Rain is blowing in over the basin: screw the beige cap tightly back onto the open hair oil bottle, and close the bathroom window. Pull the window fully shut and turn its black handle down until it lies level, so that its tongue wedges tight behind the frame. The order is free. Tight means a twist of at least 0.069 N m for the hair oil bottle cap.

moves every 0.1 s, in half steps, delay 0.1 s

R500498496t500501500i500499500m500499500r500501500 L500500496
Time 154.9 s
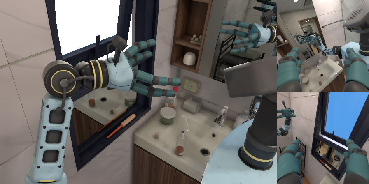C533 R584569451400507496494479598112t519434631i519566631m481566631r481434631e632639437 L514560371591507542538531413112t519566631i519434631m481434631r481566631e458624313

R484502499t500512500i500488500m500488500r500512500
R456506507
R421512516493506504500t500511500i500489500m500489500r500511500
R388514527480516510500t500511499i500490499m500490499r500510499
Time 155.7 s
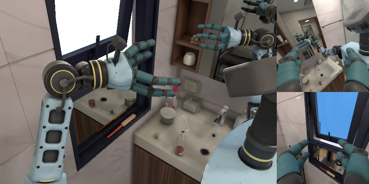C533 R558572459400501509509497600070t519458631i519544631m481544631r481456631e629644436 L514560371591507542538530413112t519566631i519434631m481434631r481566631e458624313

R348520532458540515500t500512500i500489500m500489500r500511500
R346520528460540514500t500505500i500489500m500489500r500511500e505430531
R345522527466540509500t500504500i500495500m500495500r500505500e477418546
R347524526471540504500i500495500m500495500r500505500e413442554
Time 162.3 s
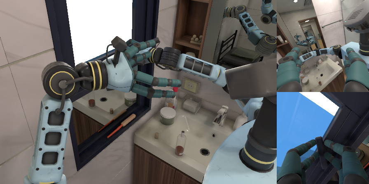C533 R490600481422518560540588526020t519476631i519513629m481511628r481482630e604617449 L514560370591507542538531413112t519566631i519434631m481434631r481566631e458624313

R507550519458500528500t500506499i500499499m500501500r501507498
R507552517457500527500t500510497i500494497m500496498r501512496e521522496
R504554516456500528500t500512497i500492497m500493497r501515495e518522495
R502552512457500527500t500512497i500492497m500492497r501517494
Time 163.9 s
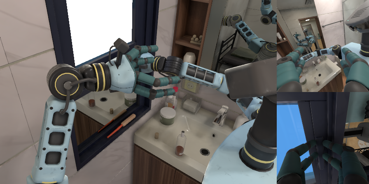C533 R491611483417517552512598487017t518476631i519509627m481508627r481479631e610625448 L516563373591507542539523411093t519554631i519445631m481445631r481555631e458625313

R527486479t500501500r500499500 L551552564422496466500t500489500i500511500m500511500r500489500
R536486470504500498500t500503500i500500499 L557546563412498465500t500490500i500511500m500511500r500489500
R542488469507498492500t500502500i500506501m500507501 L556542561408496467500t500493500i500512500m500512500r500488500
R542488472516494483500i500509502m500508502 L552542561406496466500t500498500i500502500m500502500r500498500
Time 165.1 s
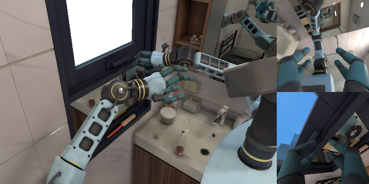C533 R504614480418541541555576535030t518477631i519523631m481523631r481477631e621616447 L537592404589509545517402486064t519540631i519460631m481460631r481540631e460623318

R529554512534450448500 L527602547420468447500
R532562513531446450500 L525606548424464445500
R536570513528444454500 L525610548426464444500
R539576514527440457500 L524614546429462442500
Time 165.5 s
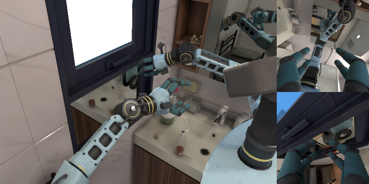C533 R509624482423558528560549563030t518477631i519523631m481523631r481477631e622614447 L541608413582506557486406530064t519540631i519460631m481460631r481540631e459624317

R544584515525436462500 L524618546432460438500
R547590516525432467500 L525624548434458438500
R551596516525430474500 L524628551437456436500
R555602514525430478500 L523634553439454435500
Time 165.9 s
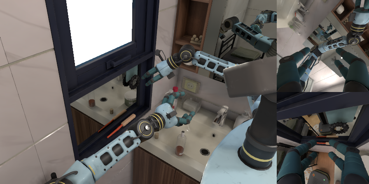C533 R516639485430571511541528587030t518477631i519523631m481523631r481477631e622615447 L546628421570504571448435555064t519540631i519460631m481460631r481540631e460623320

R559606514526428484500 L524638555442452436500
R561608513526428489500 L527642556444450436500
R562606511525432496500 L530640557454452445500
R558598508523438501500 L531632556464454456500
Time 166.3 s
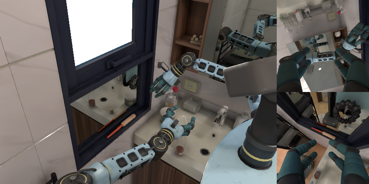C533 R526656487436576494505512599030t518477631i519523631m481523631r481477631e623619446 L549650432551507586417478551064t519540631i519460631m481460631r481540631e467629330

R550580505520448503500 L530610550474464471500
R540562504518460504500 L525586539483474484500
R525538501511474503500 L516554523491484491500
hold
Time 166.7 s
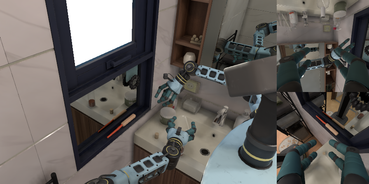C533 R534670489437576484477501597030t518477631i519523631m481523631r481477631e624623445 L554667440536512593407499536064t519540631i519460631m481460631r481540631e479643336

hold
L499502498
R500498496502500499500
R501498497
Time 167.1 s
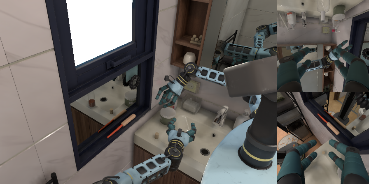C533 R535671489438576483473500596030t518477631i519523631m481523631r481477631e624623445 L554670441534513593406500534064t519540631i519460631m481460631r481540631e482646337

hold
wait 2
R499496494 L500496496
hold
hold
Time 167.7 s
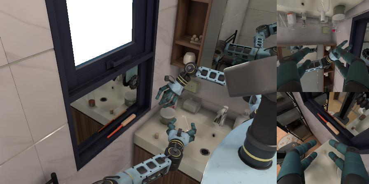C533 R535671489438576483473500596030t518477631i519523631m481523631r481477631e624623445 L554670441534513593406500534064t519540631i519460631m481460631r481540631e482646337

R502496495 L500498496
hold
hold
hold
R500500496 L500502496
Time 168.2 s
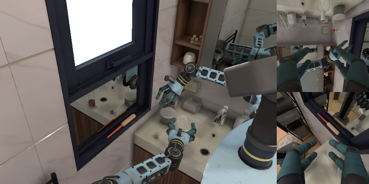C533 R535671488438576483473500596030t518477631i519523631m481523631r481477631e625623445 L554670441534513593406500534064t519540631i519460631m481460631r481540631e482646337

R500508496e495508503 L500510496e500504504
R501522497e495520503 L500522496e500518504
R501536497e495536503 L501536497e500534504
R501550497e495550503 L501548497e501550502
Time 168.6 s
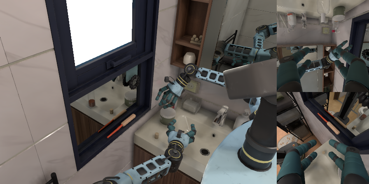C533 R535674488438576483473500596030t518477631i519523631m481523631r481477631e625626445 L554673441534513593406500534064t519540631i519460631m481460631r481540631e482648337

R501562497e494560501 L499562498e504562500
R501566497e494562501 L501566497e505566497
R500562496e494560501 L501562497e504562498
R500558496e496558500 L500558496e503558501
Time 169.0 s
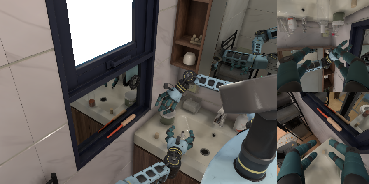C533 R535683488438576483473500596030t518477631i519523631m481523631r481477631e625633445 L554682441534513593406500534064t519540631i519460631m481460631r481540631e482656337

R500554496e496558500 L500554496e501556502
R500554496e496558500 L500554496e501556502
R499550498e496556502 L501550497e501554502
R499550498e496556502 L501550497e501552502
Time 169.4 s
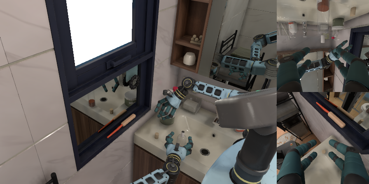C533 R535693488438576483473500596030t518477631i519523631m481523631r481477631e625642445 L554691441534513593406500534064t519540631i519460631m481460631r481540631e483665337

R501550497e496556502 L501550497e501552502
R500552496e496556502 L501552497e501552502
R500552496e496556502 L501552497e501554502
R501552497e496556502 L499554498e501556502
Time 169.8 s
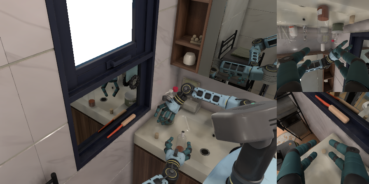C533 R535701488438576483473500596030t518477631i519523631m481523631r481477631e625651445 L554700441534513593406500534064t519540631i519460631m481460631r481540631e483674337

R501554497e496558502 L498556496e501556502
R501552497e496558502 L498554496e501554502
R501546497e496554502 L500546496e499548503
R500534496e498546501 L501534497e498538505
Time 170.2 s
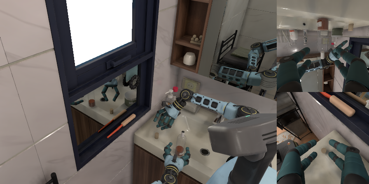C533 R535710488438576483473500596030t518477631i519523631m481523631r481477631e625660445 L554709441534513593406500534064t519540631i519460631m481460631r481540631e482683337

Le498524505
hold
R501500497
hold
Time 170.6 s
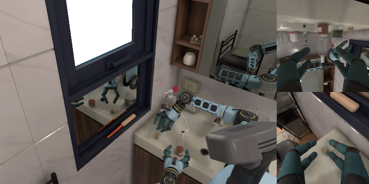C533 R535714488438576483473500596030t518477631i519523631m481523631r481477631e625666445 L554712441534513593406500534064t519540631i519460631m481460631r481540631e482688338

hold
R495512496t500493500i500507500m500507500r500493500 L505504513
R491524496 L512508532498500501500
R485536497500498500500 L520512551
R483542498 L523514562498502501500
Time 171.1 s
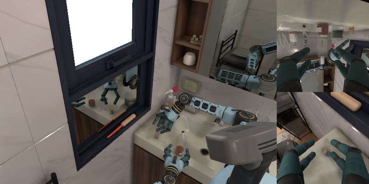C533 R534716488438576483473500596041t518471631i519528631m481528631r481471631e624666445 L555713444534513593406500534064t519540631i519460631m481460631r481540631e484688339

R483544498500498500500 L524514564
R485546497500498500500 L524512560
R491542496500498500500 L520508548
R495536496500498500500 L515506537
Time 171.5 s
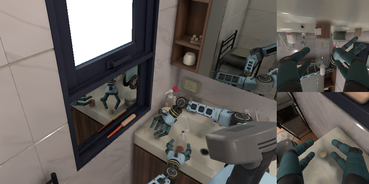C533 R531724488438576481472500596043t518470631i519530631m481530631r481470631e621669446 L559716455535514593406500535064t519540631i519460631m481460631r481540631e493690345

R498522496 L509502522
hold
hold
hold
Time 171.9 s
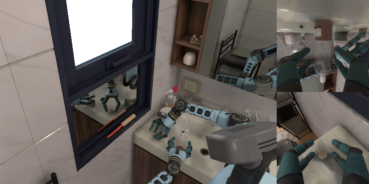C533 R531727488438576481471500596043t518470631i519530631m481530631r481470631e619671445 L561716459535514593406500535064t519540631i519460631m481460631r481540631e498690347

hold
Rm500489501r500511501
Rm500481495r500519495
Rm500481495r500519495
Rm500482494r500518494
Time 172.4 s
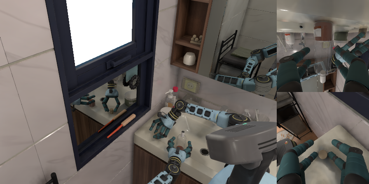C533 R531727488438576481471500596043t518470631i519530631m481518630r481481630e619671445 L561716459534514593406500535064t519540631i519460631m481460631r481540631e498690347

Rm500482492r500518492
hold
hold
Rr500517493
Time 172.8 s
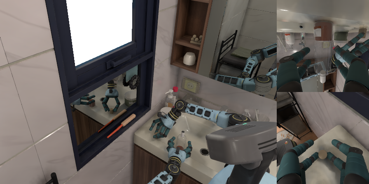C533 R531727488438576481471500596043t518470631i519530631m481516629r481483629e619671445 L561716459534514593406500535064t519540631i519460631m481460631r481540631e498690347

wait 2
R501486497 L500498500t500488500i500511500m500511500r500489500
R504474495 L499498503
R512456494 L499498503t500488500i500511500m500511500r500489500
R523442488 Lt500496499i500505499m500505499r500495499
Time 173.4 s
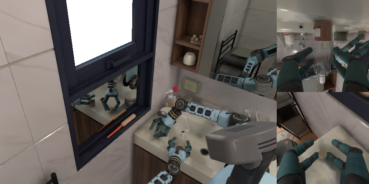C533 R531724488438576481471500596043t518470631i519530631m481516629r481483629e620670445 L561716460534514593406500535043t519529631i519469632m481469632r481531632e499690347

R541422483500498500500 Lt500486496i500522494m500522494r500478494
R556408478500496500500 Lt500474490i500539483m500539483r500462483
R571402472500492500500 Lt500466484i500549471m500548472r500453472
R582402467500490500500 Lt500468485i500547473m500546473r500456474
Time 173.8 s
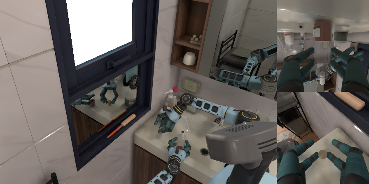C533 R538713486438576481470500595044t518470631i519530631m481516629r481483629e626666444 L561716460534514593406500535036t519525630i519473631m481473631r481525630e499690347

R586402462500488500500 Lt500471487i500545475m500544475r500458476
R591406457498486501500 Lt500473488i500543476m500543476r500460478
R592410452497482499500 Lt500473489i500542477m500542477r500461479
R590416444497476499500 Lt500474489i500542478m500541478r500462480
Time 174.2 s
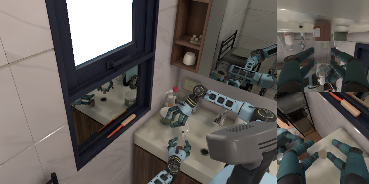C533 R552698480439576478464499593044t518470631i519530631m481516629r481483629e639658439 L561716460534514593406500535035t519525629i519473631m481474631r481524630e499690347

R570434430497466499500
R547452421498458501500
R527464427498462501500
R518468443498472501500
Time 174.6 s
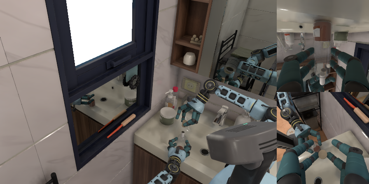C533 R563687469444576467448500586044t518470631i519530631m481516629r481483629e647652433 L561716460534514593406500535035t519525629i519473631m481474631r481524630e499690347

R511476465499484498500
hold
R503494492500496500500 L501498497
hold
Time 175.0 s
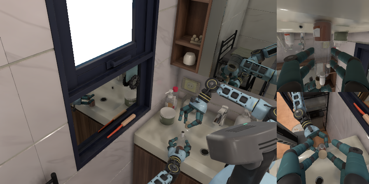C533 R565684464448577462441500581044t518470631i519530631m481516629r481483629e648651432 L561716460534514593406500535035t519525629i519473631m481474631r481524630e499690347

hold
hold
R492500488
R483500480499500498500
R473502474
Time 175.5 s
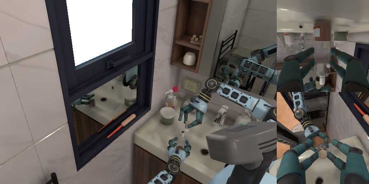C533 R565684464448576461440500580044t518470631i519530631m481516629r481483629e648651432 L561716460534514593406500535035t519525629i519473631m481474631r481524630e499690347

R472504472
R476508476
R485512483
R492518488
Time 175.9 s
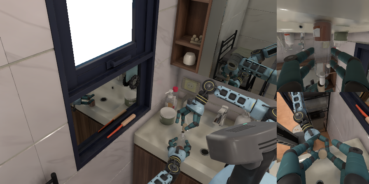C533 R560685460449577461440501580044t518470631i519530631m481516629r481483629e647651433 L561716460534514593406500535035t519525629i519473631m481474631r481524630e499690347

R496522493
R500522496 Lt500475490i500541478
R501522497
R501522497502500499500
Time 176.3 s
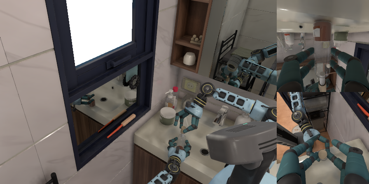C533 R559688459449576461440501580044t518470631i519530631m481516629r481483629e647651433 L561716460534514593406500535035t519525629i519473631m481474631r481524630e499690347

R501524497
R500524496
R500522496
R501514497
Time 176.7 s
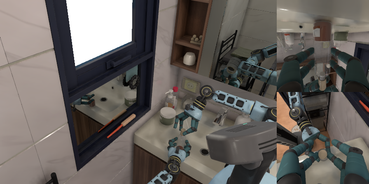C533 R559693459449577461440501580044t518470631i519530631m481516629r481483629e648652433 L561716460534514593406500535035t519525629i519473631m481474631r481524630e499690347

R501508497
hold
hold
R495504491518498475500
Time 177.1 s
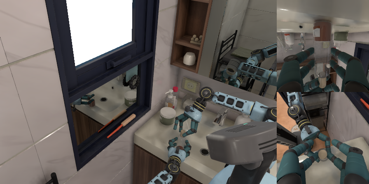C533 R559694459449577461440501580044t518470631i519530631m481516629r481483629e648652433 L561716460534514593406500535035t519525629i519473631m481474631r481524630e499690347

R489506488538500447500
R484512486555508420500
R482514491563526409500e398544564 L499498498500500500500
R483510502547562421500e404534554
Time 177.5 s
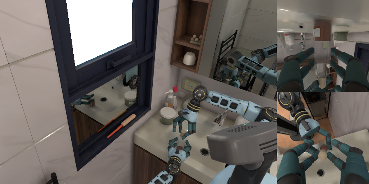C533 R559696458475594478441503581044t518470631i519530631m481517629r481484629e643654437 L561716459534514593406500535035t519525629i519473631m481474631r481524630e499690347

R486506512530600446500
R492502515515626472500
R499500516508636489500
R504498516504640495500
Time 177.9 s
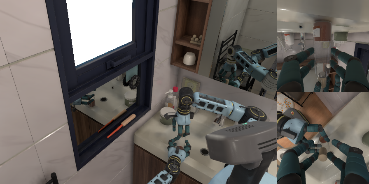C533 R557698460501600499492501600044t518470631i519530631m481517629r481484629e630659444 L561716460534514593406500535035t519525629i519473631m481474631r481525630e499690348

R506498515504640498500
R509498513503640501500
R513498511503640501500
R516498510503642501500
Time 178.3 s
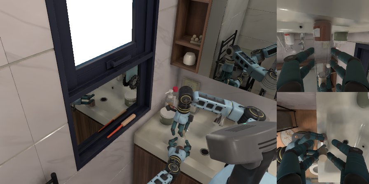C533 R558698463501600500565499576044t518470631i519530631m481517629r481484629e629659444 L561716460534514593406500535035t519525629i519473631m481474631r481525630e499690348

R519498506503642501500
R520498503502642499500
R520498499502642499500
R520498494502642499500
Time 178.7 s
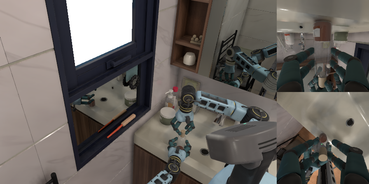C533 R561698465501600500600499506044t518470631i519530631m481517629r481484629e632659443 L561716460534514593406500535035t519525629i519473631m481474631r481525630e499690348

R520498490502642499500
R517498485502640499500
R516498483502640499500
R512498480502640499500
